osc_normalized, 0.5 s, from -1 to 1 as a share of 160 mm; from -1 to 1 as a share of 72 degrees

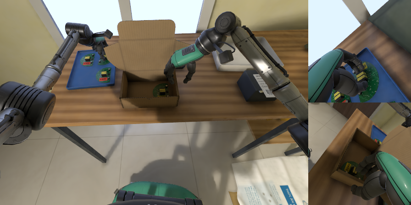R 514 -41 877, -1 0 -100, -5 100 0, 33, tips 15 23 125, 21 71 125, 4 71 125, -12 72 122, -27 74 109. L 727 331 802, 3 0 -100, -99 -10 -3, 26, tips 15 -26 124, 24 -68 125, 6 -67 125, -10 -40 66, -21 -39 59. Base. Head 6 47. Camera 140 8 1264, 56 7 -82, 10 -99 -1

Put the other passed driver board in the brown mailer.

[0.000, 0.000, 0.000, 0.000, 0.000, 0.000, 0.29, 0.000, 0.000, 0.000, 0.000, 0.000, 0.000, 0.000, 0.000, 0.000, 0.000, 0.000, 0.000, 0.000, 0.000, 0.000, 0.002, -0.001, 0.042, 0.000, 0.000, 0.000, 0.62, 0.007, -0.042, -0.009, 0.001, 0.012, 0.002, 0.001, 0.020, -0.002, 0.000, 0.000, 0.000, 0.000, 0.000, 0.000, 0.000, 0.000, 0.000, 0.000, 0.000]
